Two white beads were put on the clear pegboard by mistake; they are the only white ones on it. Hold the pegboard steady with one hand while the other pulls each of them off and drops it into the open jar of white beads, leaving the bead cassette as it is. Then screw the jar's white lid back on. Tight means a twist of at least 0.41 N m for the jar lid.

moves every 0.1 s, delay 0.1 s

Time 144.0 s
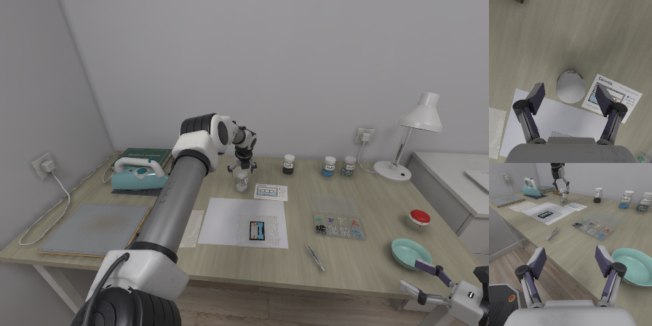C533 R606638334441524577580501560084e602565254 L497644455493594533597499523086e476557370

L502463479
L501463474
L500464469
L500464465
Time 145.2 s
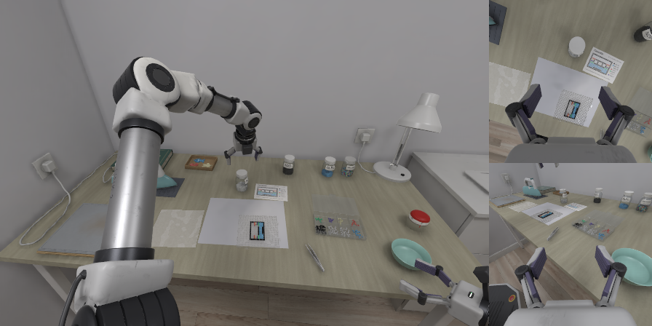C533 R606638334441524577580501560084e602565254 L498612430493594533597499523096e454528358

hold
hold
hold
hold
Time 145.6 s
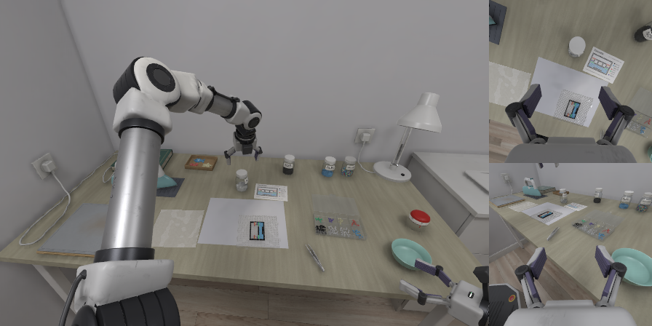C533 R606638334441524577580501560084e602565254 L498612430493594533597499523096e454528358

hold
hold
hold
hold
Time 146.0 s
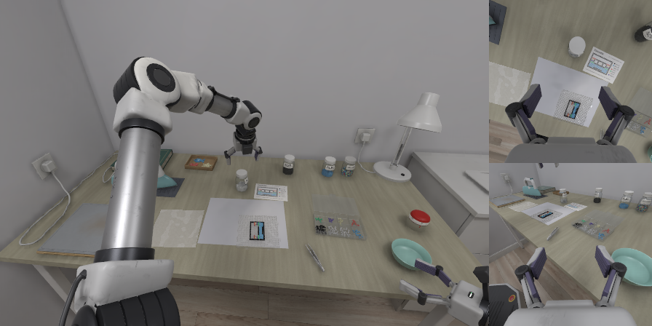C533 R606638334441524577580501560084e602565254 L498612430493594533597499523096e454528358

hold
hold
hold
hold
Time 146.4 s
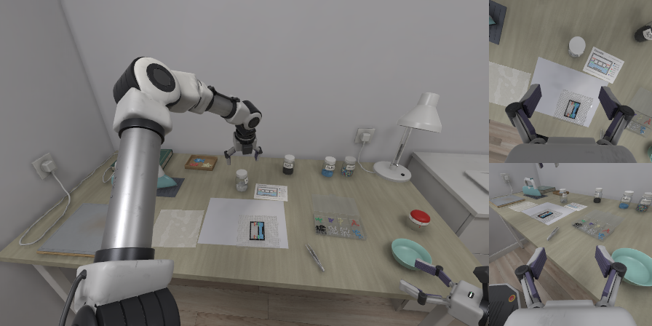C533 R606638334441524577580501560084e602565254 L498612430493594533597499523096e454528358

hold
hold
hold
hold
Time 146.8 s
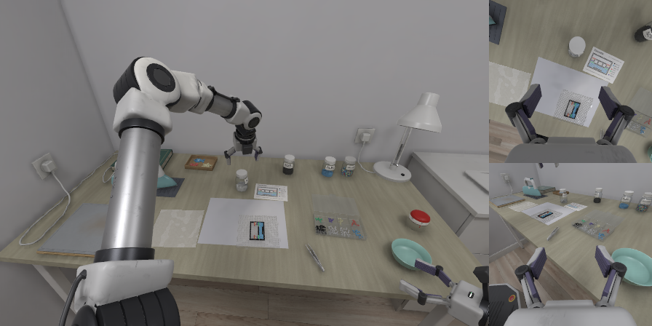C533 R606638334441524577580501560084e602565254 L498612430493594533597499523096e454528358

hold
hold
hold
hold
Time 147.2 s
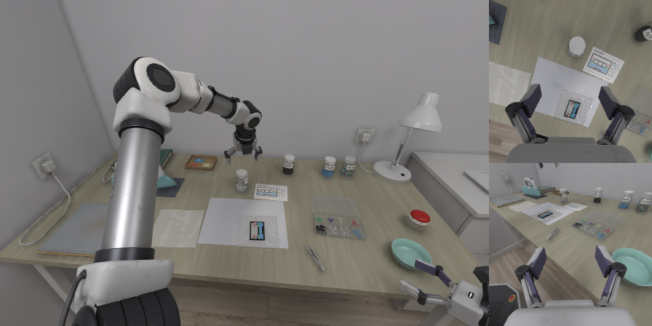C533 R606638334441524577580501560084e602565254 L498612430493594533597499523096e454528358

hold
hold
hold
hold
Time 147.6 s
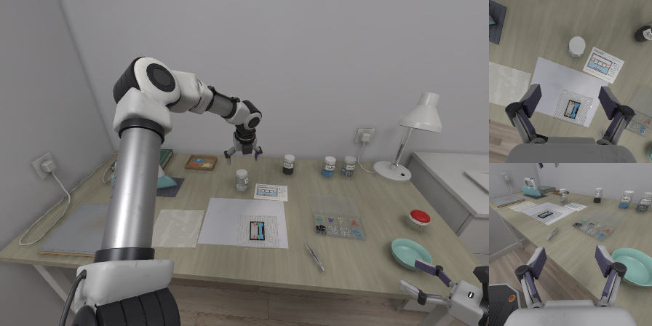C533 R606638334441524577580501560084e602565254 L498612430493594533597499523096e454528358

hold
hold
hold
hold
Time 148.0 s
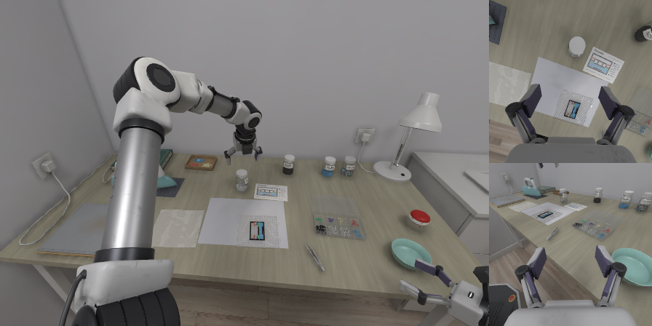C533 R606638334441524577580501560084e602565254 L498612430493594533597499523096e454528358

hold
hold
hold
hold
